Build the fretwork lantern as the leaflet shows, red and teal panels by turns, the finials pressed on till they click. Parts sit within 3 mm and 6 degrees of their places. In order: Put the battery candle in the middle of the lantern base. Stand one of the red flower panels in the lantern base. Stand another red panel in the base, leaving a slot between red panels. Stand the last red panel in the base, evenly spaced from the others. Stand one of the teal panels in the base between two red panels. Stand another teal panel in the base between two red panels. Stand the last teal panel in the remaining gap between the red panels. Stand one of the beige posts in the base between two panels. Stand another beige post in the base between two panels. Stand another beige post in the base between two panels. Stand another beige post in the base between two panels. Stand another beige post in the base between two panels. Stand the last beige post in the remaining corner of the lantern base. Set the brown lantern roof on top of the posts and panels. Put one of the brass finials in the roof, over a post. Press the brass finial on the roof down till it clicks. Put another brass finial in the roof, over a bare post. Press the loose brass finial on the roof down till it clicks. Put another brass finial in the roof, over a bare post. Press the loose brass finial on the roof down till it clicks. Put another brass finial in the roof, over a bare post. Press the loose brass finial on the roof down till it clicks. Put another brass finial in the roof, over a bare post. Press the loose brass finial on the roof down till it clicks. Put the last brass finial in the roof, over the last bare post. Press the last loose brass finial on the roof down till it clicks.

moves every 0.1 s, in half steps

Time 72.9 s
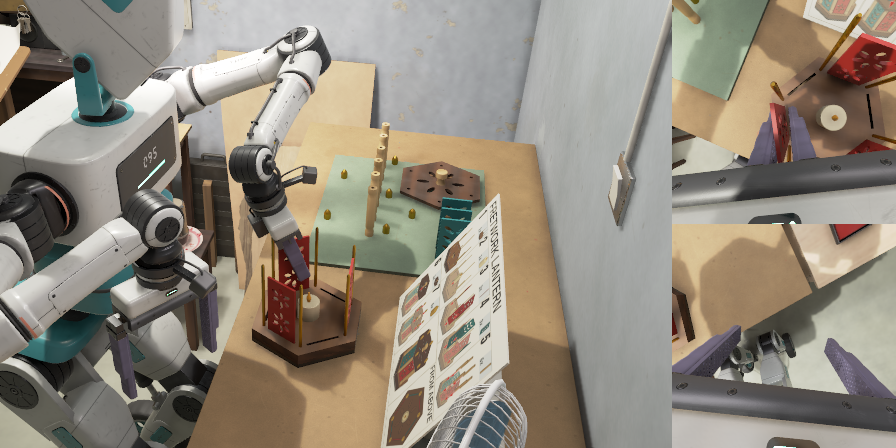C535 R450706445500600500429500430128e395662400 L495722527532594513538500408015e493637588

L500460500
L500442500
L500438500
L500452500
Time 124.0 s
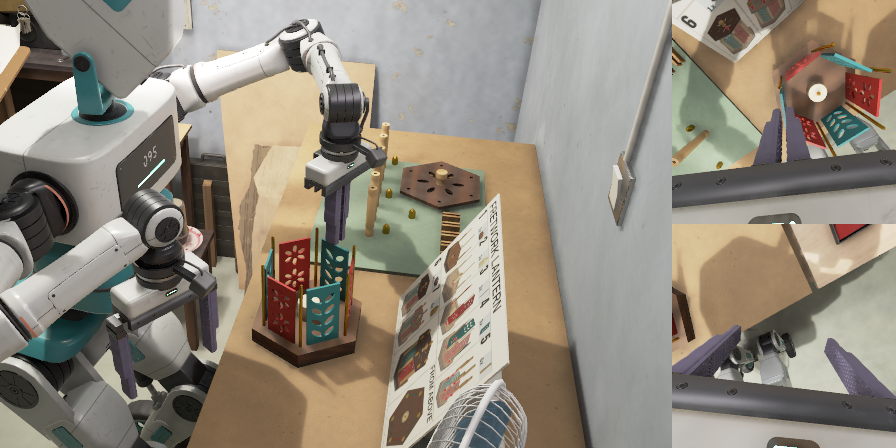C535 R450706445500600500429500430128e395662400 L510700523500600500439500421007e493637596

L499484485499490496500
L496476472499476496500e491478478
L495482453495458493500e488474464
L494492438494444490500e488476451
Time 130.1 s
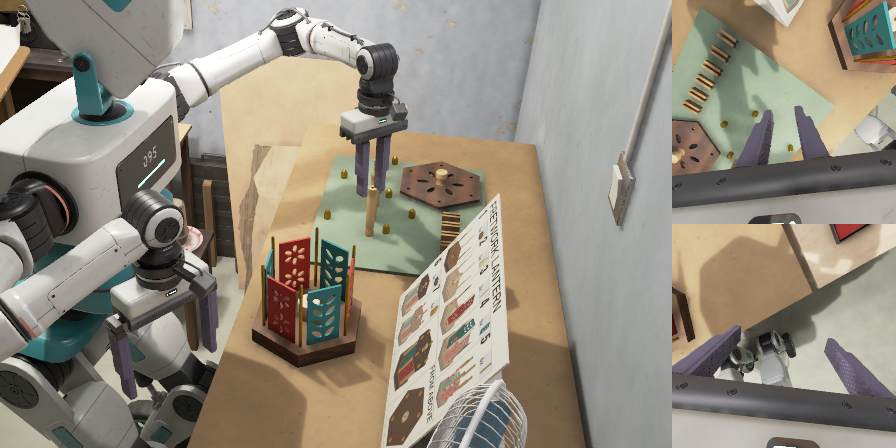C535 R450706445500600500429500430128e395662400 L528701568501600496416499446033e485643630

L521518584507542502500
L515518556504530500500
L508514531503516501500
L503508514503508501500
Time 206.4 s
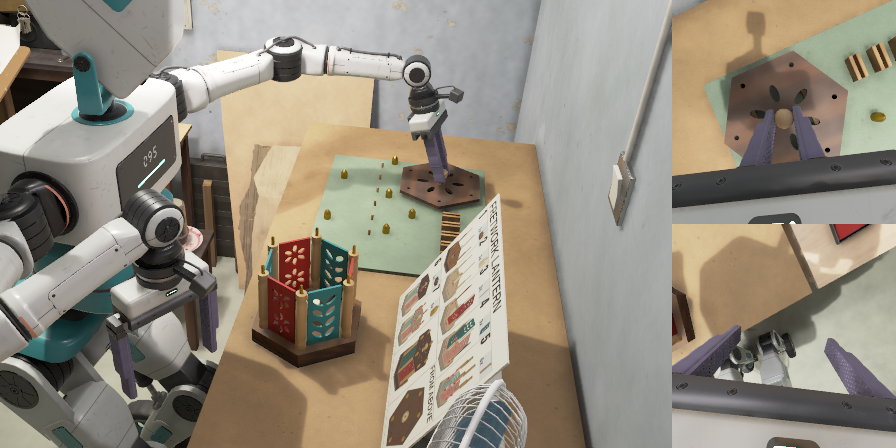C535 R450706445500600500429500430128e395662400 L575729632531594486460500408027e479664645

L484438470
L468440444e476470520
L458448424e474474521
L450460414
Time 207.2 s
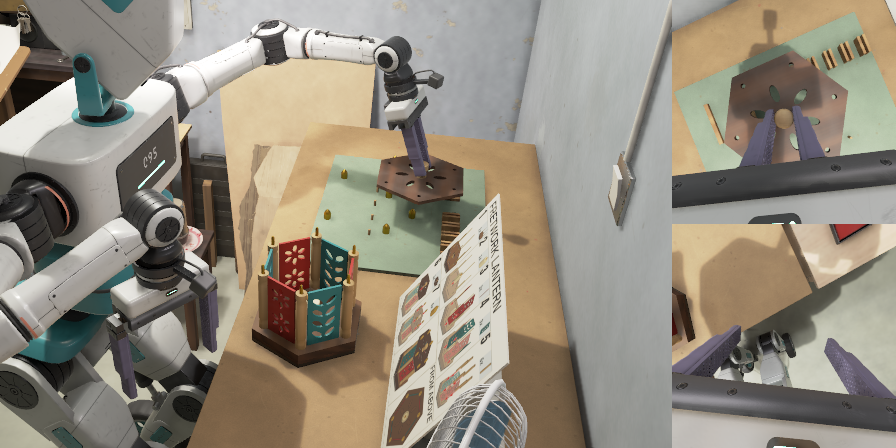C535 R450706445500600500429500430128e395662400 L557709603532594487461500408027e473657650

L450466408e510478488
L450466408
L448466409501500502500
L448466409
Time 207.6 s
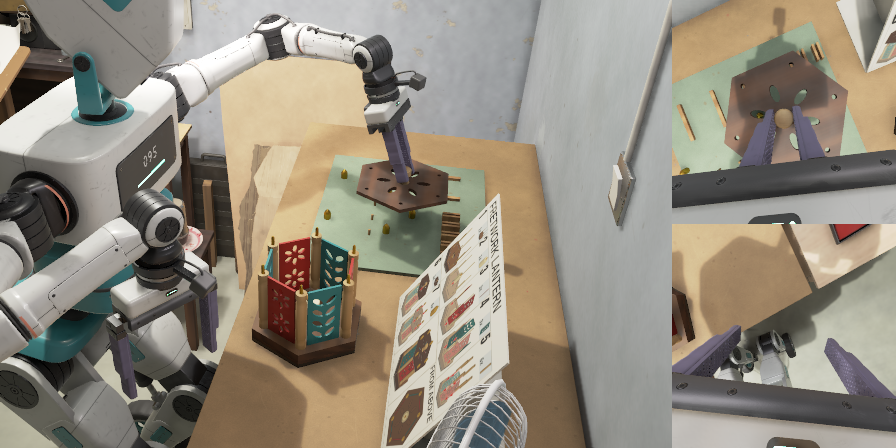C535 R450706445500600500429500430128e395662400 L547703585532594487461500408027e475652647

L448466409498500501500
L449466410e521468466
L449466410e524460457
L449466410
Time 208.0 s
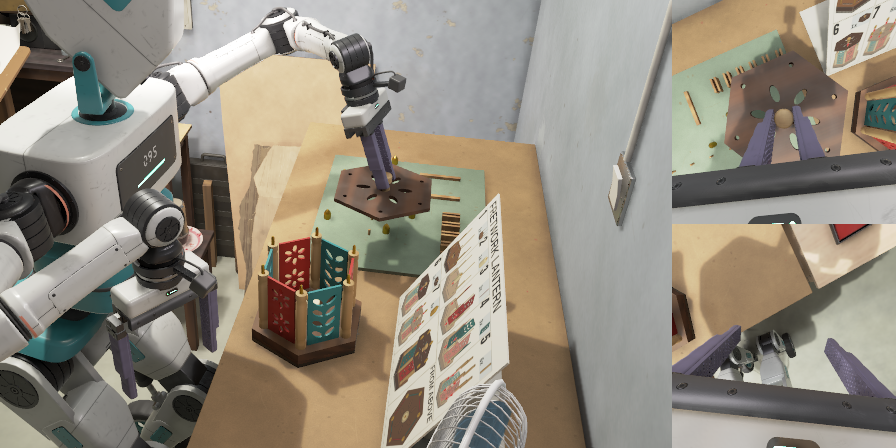C535 R450706445500600500429500430128e395661400 L534694563532594487461500408027e480645639

L449468410500500500500
L448472409
L448480409
L447488407e520466430
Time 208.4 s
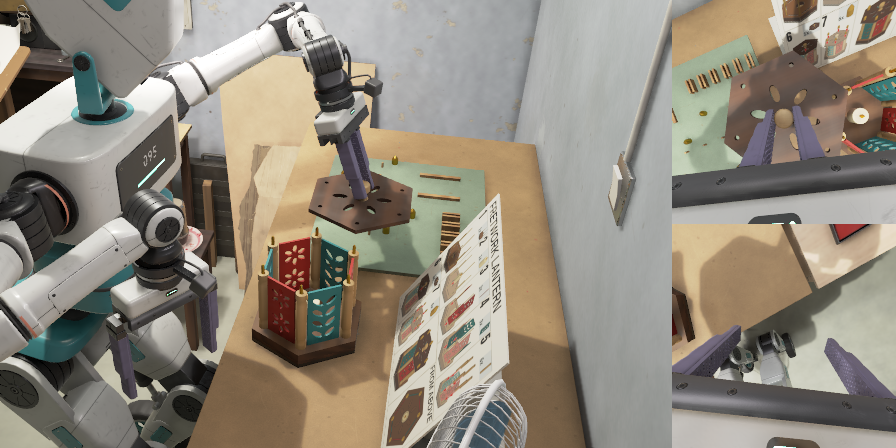C535 R450706445500600500429500430128e395661400 L522689544532594487462501408027e486638625

L447494407e518466425
L447498407e516470419
L446498405e512474414
L447500407498500501500e507478412
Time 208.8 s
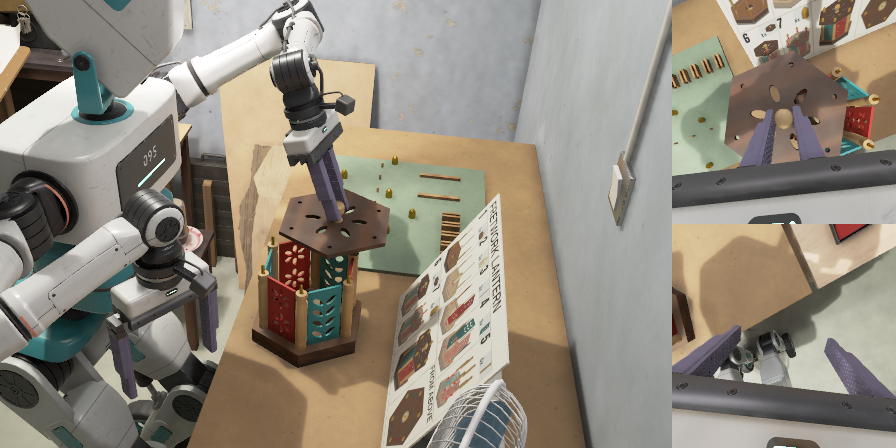C535 R450706445500600500429500430128e395661400 L510688524532594487462501408027e489631607

L453504417e503484419
L460508430
L474514454
L486516475
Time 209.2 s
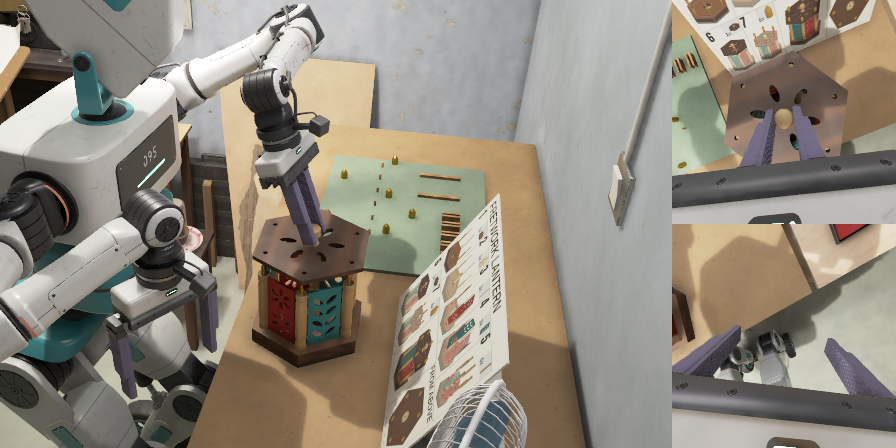C535 R450706445500600500429500430128e395662400 L501689509531594487462500408027e489629592

L495510491
hold
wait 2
L501500502
hold
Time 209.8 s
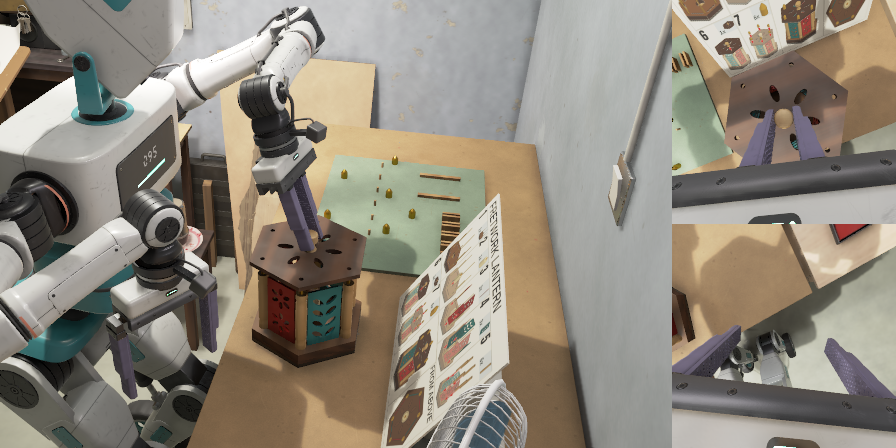C535 R450706445500600500429500430128e395662400 L500691508531594487462500408027e489629591

L501504502501498502500
L501506502
L500508500
L500510500
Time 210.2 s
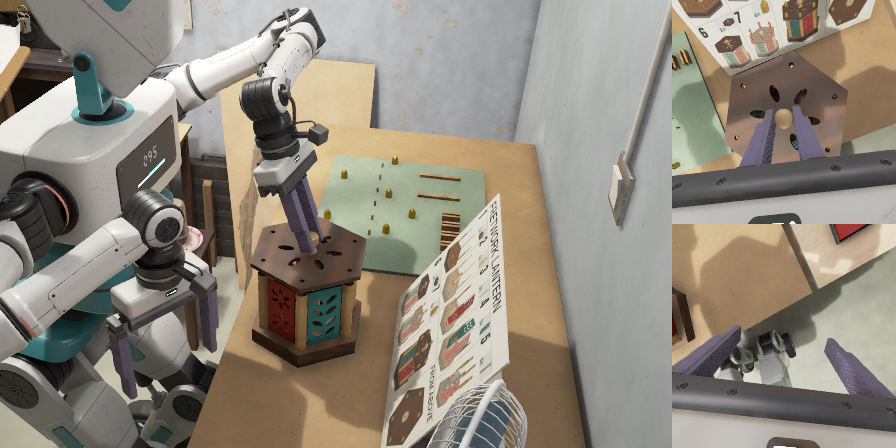C535 R450706445500600500429500430128e395662400 L500693508531594487462500407027e490630591

L500510500
L500510500
L500508500
L500508500
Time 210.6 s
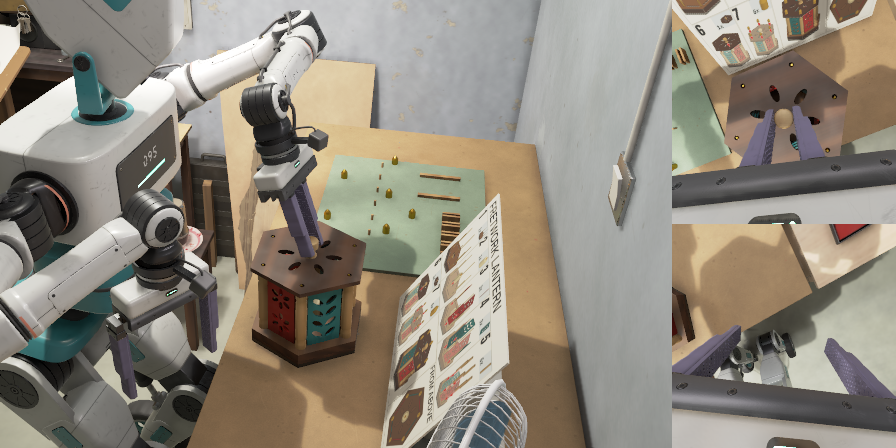C535 R450706445500600500429500430128e395662400 L500695508531594487462500407027e490631591

L500508500
L500510500
L500510500
L500508500
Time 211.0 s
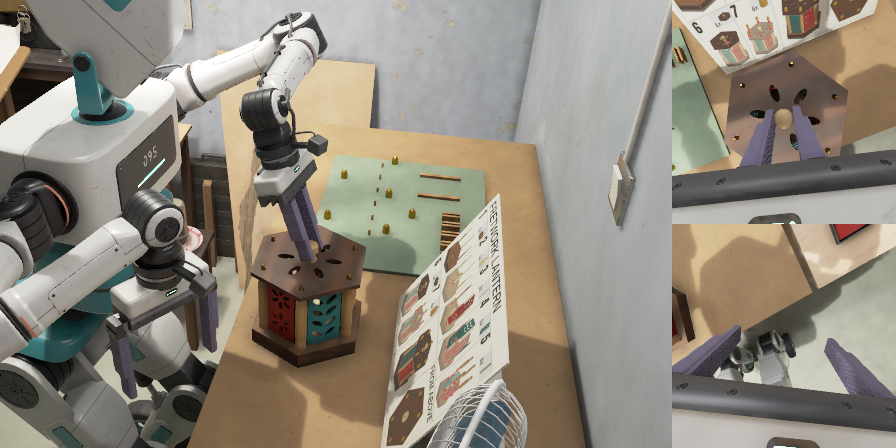C535 R450706445500600500429500430128e395662400 L500697508531594487462500407027e491632591

L500506500
hold
hold
L500500500
hold
hold
hold
L500500500500500500513
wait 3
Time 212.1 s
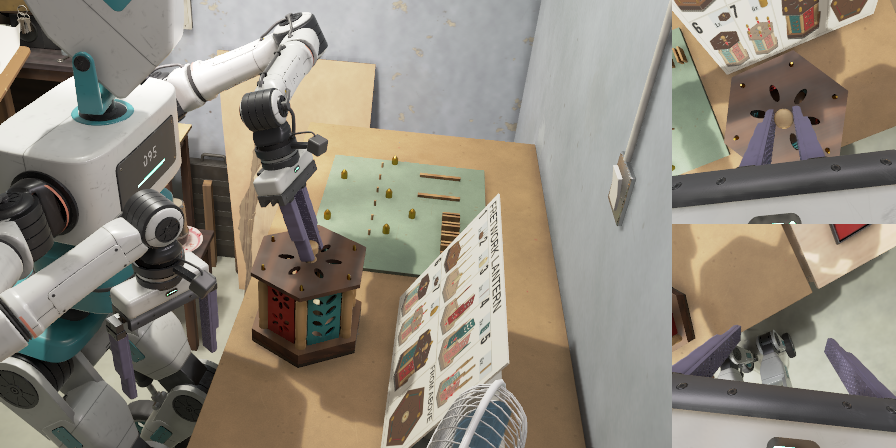C535 R450706445500600500429500430128e395662400 L500697508531594487462500407027e491632591

hold
hold
L500498500
L500490500
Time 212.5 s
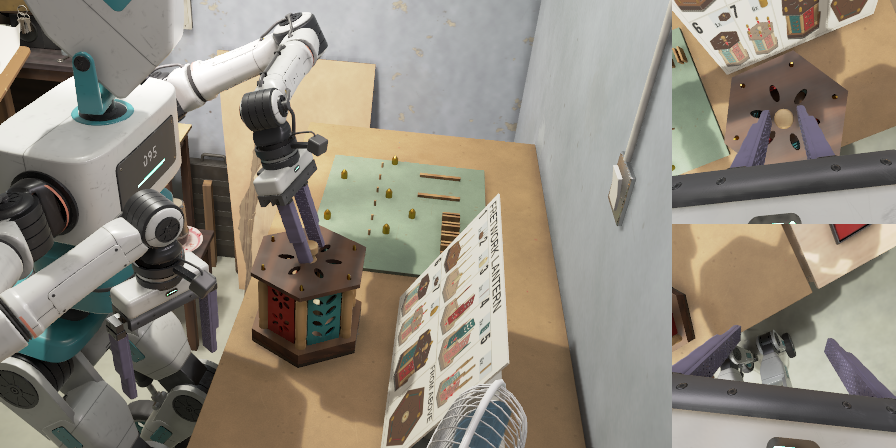C535 R450706445500600500429500430128e395662400 L500697508531594487462500407040e491632591

L500480500
L500466500
L505456513501500502492
L522456545504502505500
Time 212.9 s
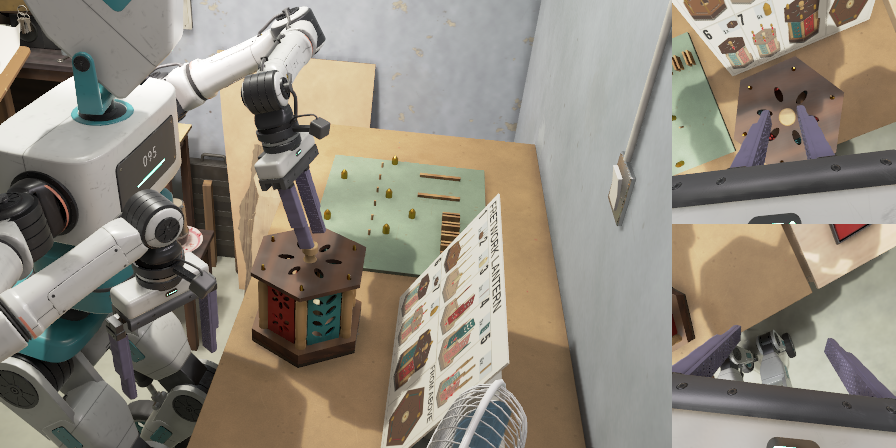C535 R450706445500600500429500430128e395662400 L501690509530594487462500407040e490630592

L537472574503502507500
L543500591504502511500e500520579
L545526596507502512500e498528580
L545538596506502510500e498536578
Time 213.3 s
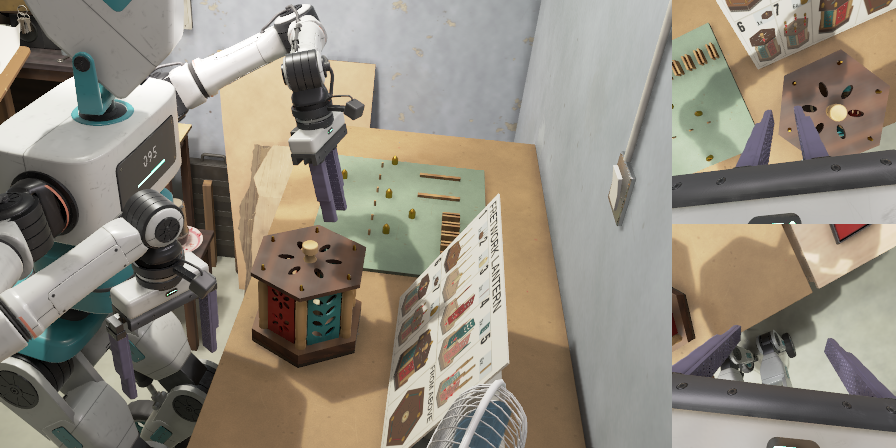C535 R450706445500600500429500430128e395662400 L511690530522597490460500408032e490634608

L545542594506502510500e496540572
L544548592506502510500e493540565
L545552590506502510500e491540559
L542556589506502510500e488538554
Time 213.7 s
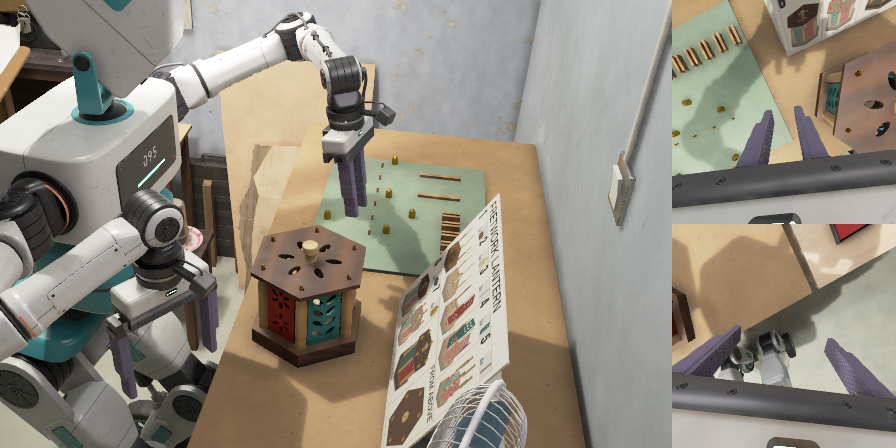C535 R450706445500600500429500430128e395661400 L522701549514599494458500409032e489643623

L542558587505502509500e486536548
L542558587505502509500e486534542
L542556587505502509500e488532535
L542556587506502510500e488530530
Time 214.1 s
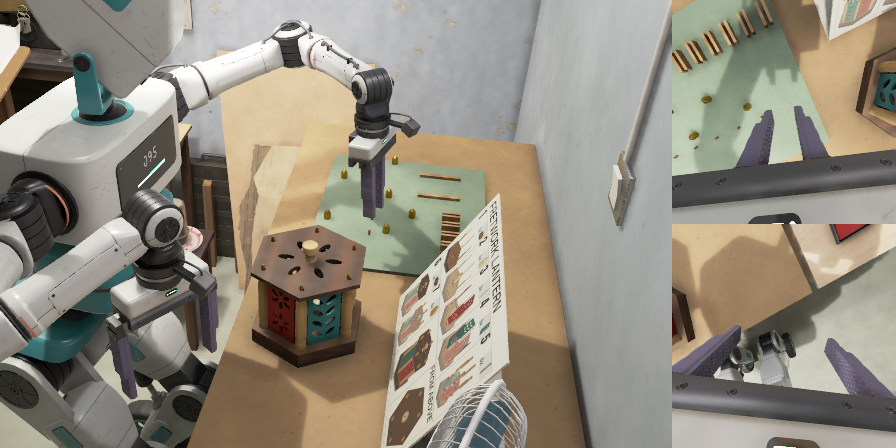C535 R450706445500600500429500430128e395662400 L531714568506600497457500410032e486651633

L541556585505502509500e491528523
L536552576505502507500e495524515
L529544560505502507500e495520510
L519534538e500516504
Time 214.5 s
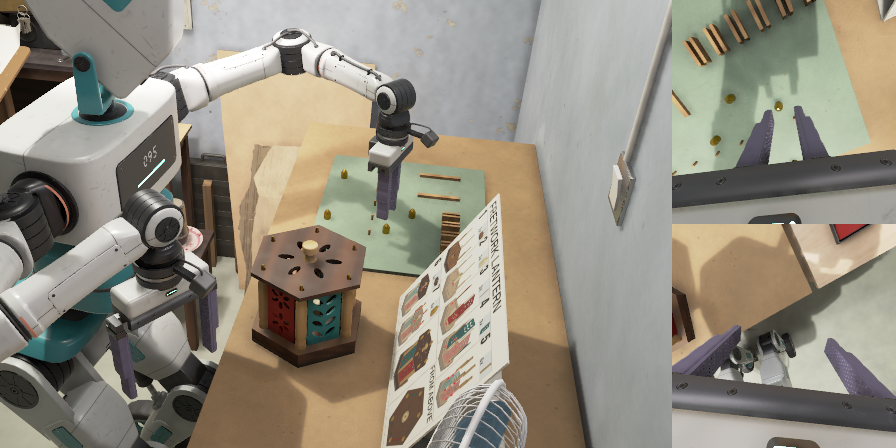C535 R450706445500600500429500430128e395662400 L539724583500600500455500411032e485656636

L510522520e501506502
hold
L503500501500500500500
hold
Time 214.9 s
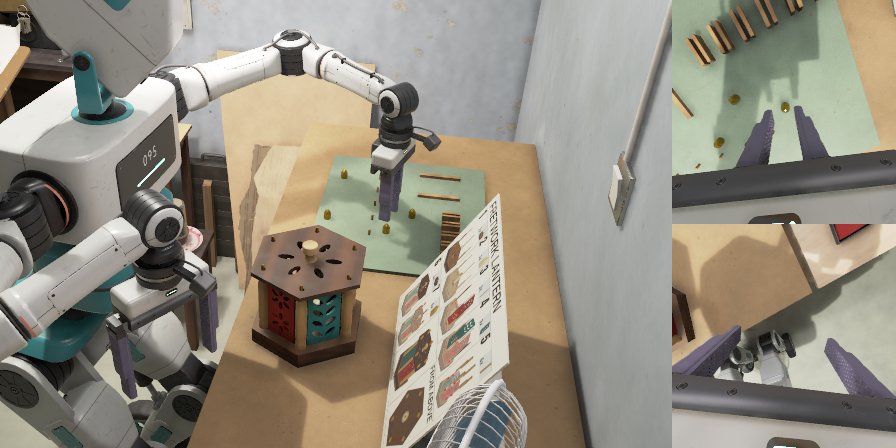C535 R450706445500600500429500430128e395661400 L540726585500600500455500411032e485657636

L499500498
hold
hold
L499508498
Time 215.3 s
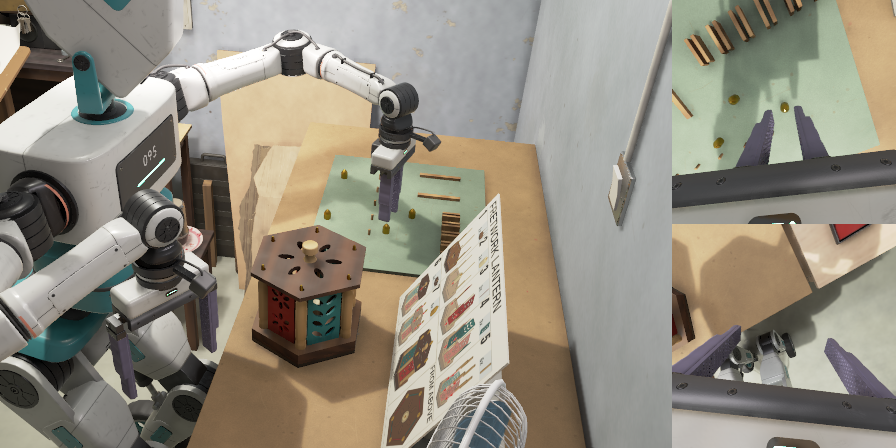C535 R450706445500600500429500430128e395661400 L539726585500600500455500411032e485657636

L497520499
L497534499
L498544501
L500540500
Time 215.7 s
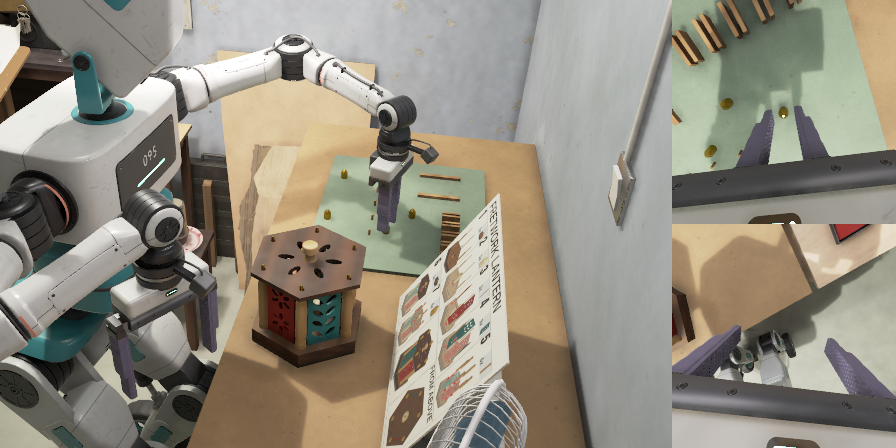C535 R450706445500600500429500430128e395661400 L539734584500600500455500411032e486660636

L500526500
L500512500
hold
hold
L500500500500500500468
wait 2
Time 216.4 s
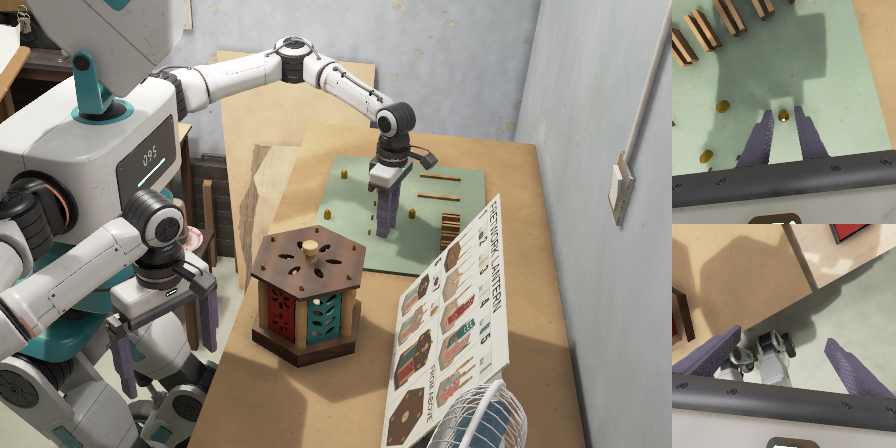C535 R450706445500600500429500430128e395661400 L539737584500600500455500411032e486661636

hold
hold
hold
hold
hold
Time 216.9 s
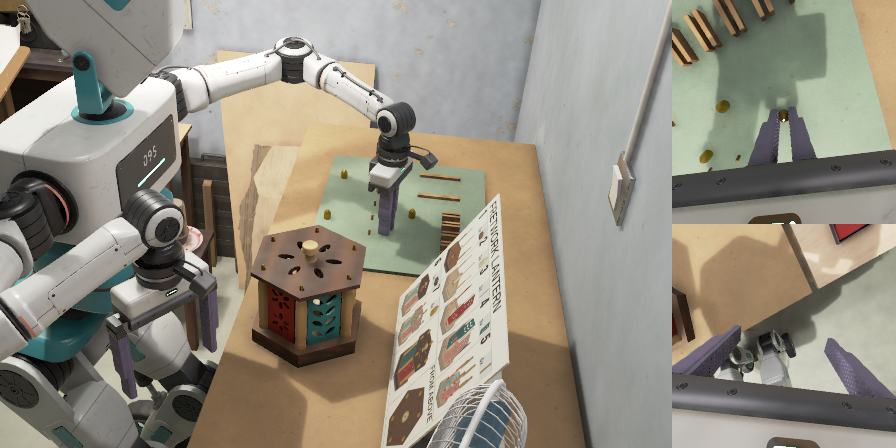C535 R450706445500600500429500430128e395661400 L539737584500600500455500411015e486661636

L500478500
L498452494
L494436472
L487432445500498500500e513468473
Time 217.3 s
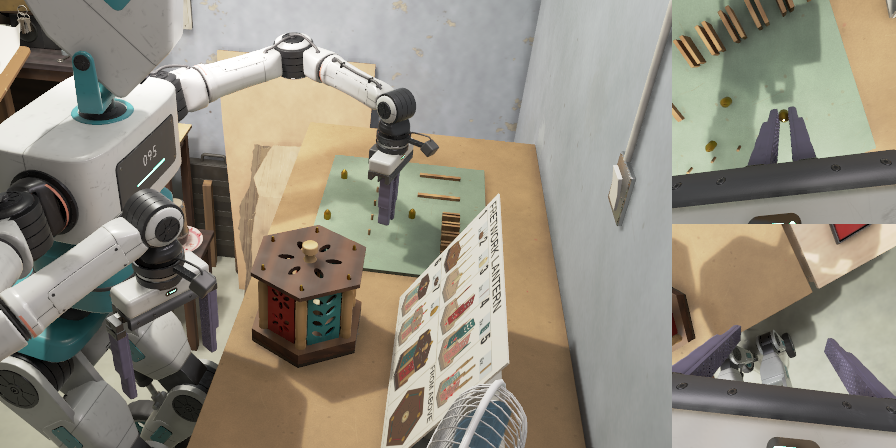C535 R450706445500600500429500430128e395661400 L538726580500600500455500410015e486658636

L482436425e519464461
L478444414500498500500e523470453
L478450410e524472446
L480450409500498500500
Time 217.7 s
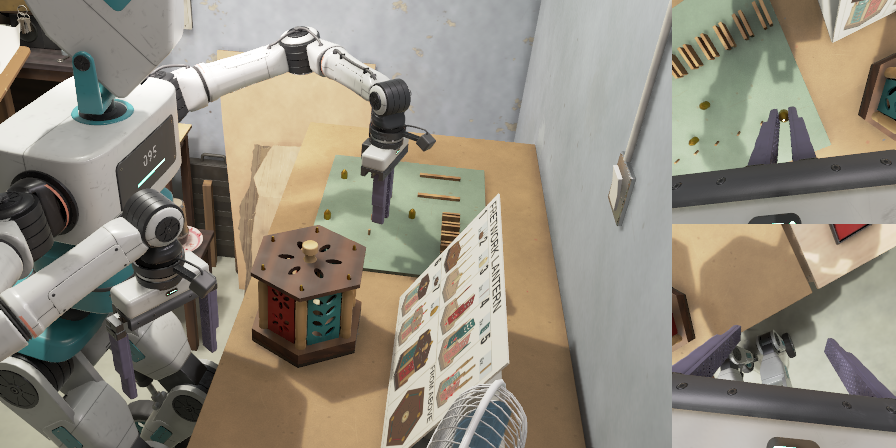C535 R450706445500600500429500430128e395661400 L533714562501600501457501410015e490651625

L480448407
L478450408498498501500
L480450407498498501500
L480450409500498500500e509466424
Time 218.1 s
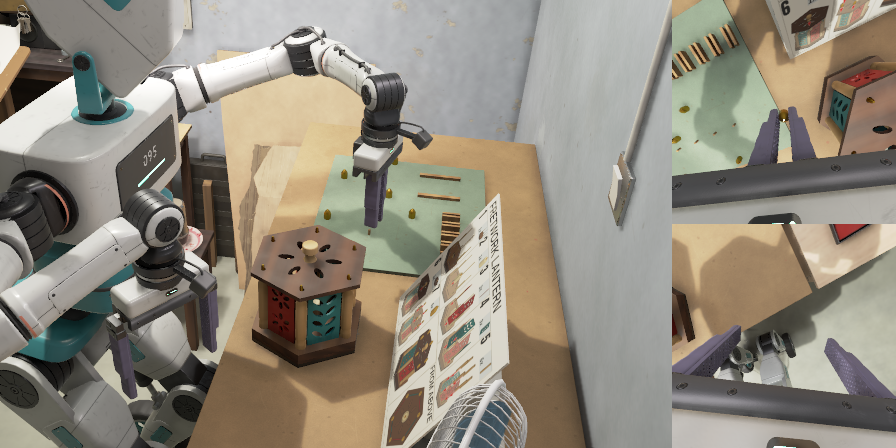C535 R450706445500600500429500430128e395661400 L528704544500600500458500409015e494646610

L478450410500498500500e504464421
L478450410e501470418
L479460405498498501500e497478413
L477472402500496500500
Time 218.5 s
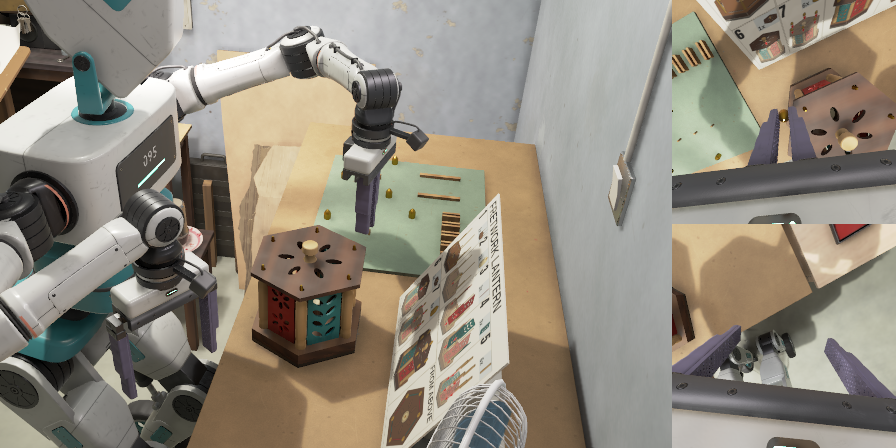C535 R450706445500600500429500430128e395662400 L522693521500600501460500408015e494639592

L476486398
L478496397497498499500
L480506409497498499500
L484512425
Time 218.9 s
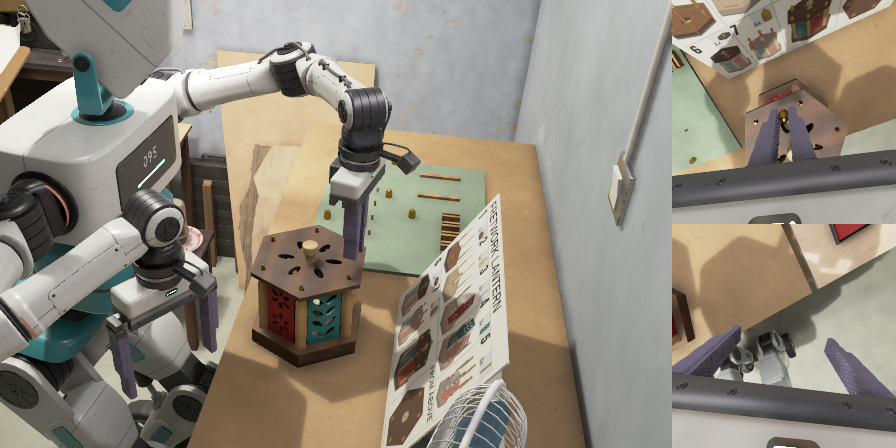C535 R450706445500600500429500430128e395662400 L517693501500600501461500408015e490639571

L489514449
L494514474
L499510492e499498496
hold
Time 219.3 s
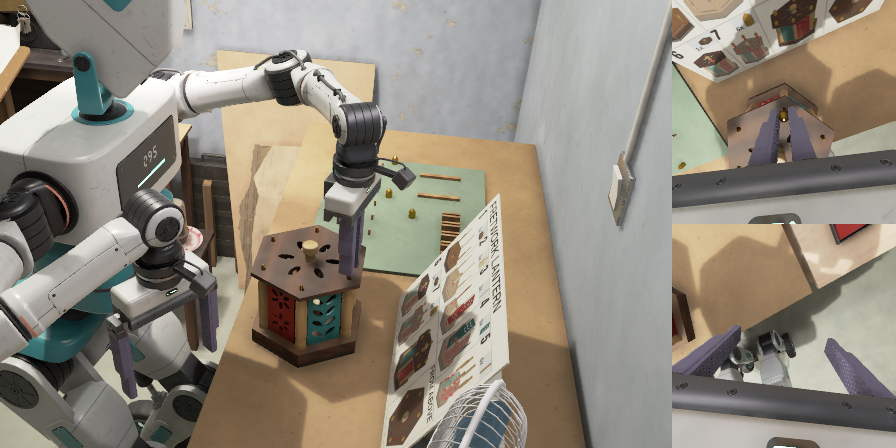C535 R450706445500600500429500430128e395662400 L516695496500600500461500408015e488640564

hold
L500500500500498500500
hold
L500500500500500500500
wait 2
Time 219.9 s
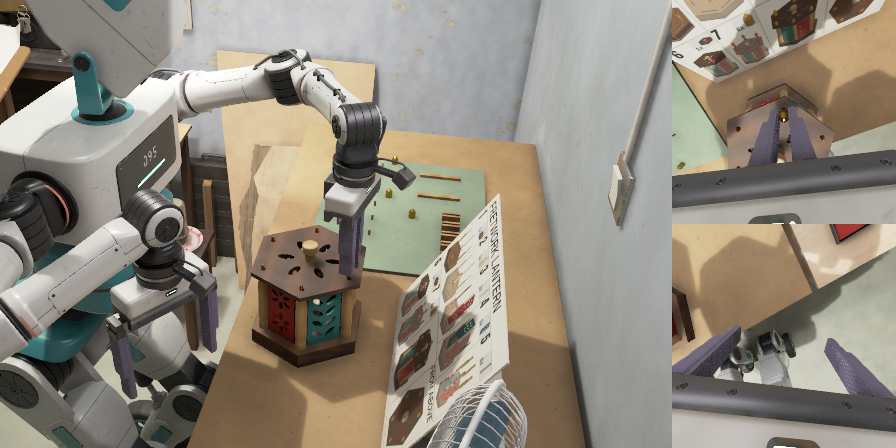C535 R450706445500600500429500430128e395662400 L516695495500600500462500408015e488640564

L498504501
L498506501
L500508500
L502510499
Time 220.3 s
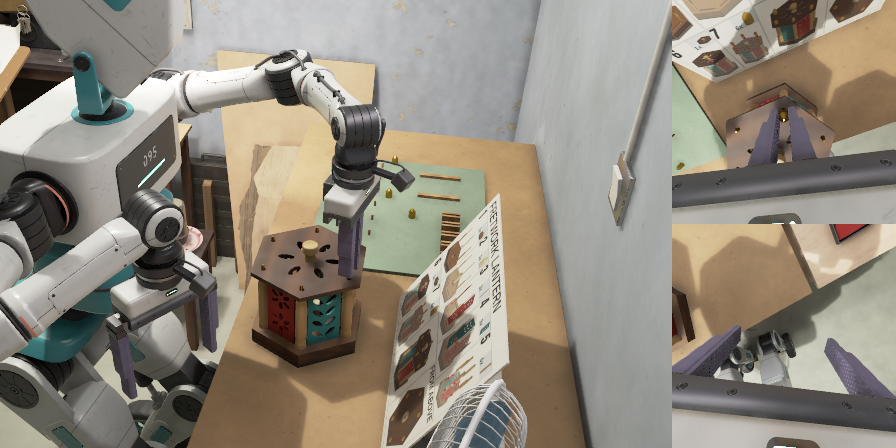C535 R450706445500600500429500430128e395662400 L516696496500600500462500408015e489641565

L500510500
L500510500
L500510500
L500510500
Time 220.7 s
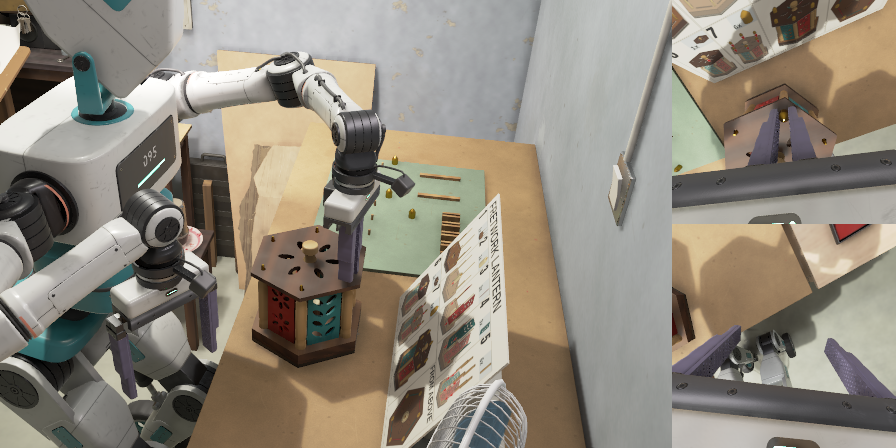C535 R450706445500600500429500430128e395662400 L516699495500600500462500408015e489642565

L500508500
hold
hold
L500500500
hold
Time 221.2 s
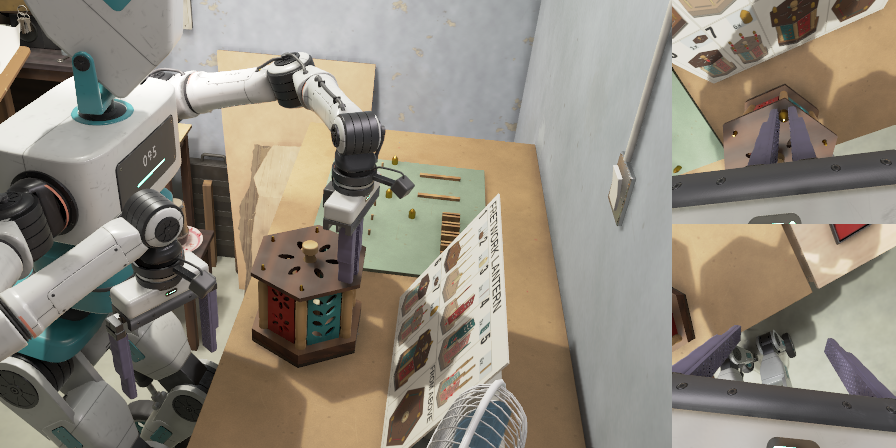C535 R450706445500600500429500430128e395662400 L516699495500600500462500407015e489642565

hold
hold
L500500500500500500510
L500500500500500500506
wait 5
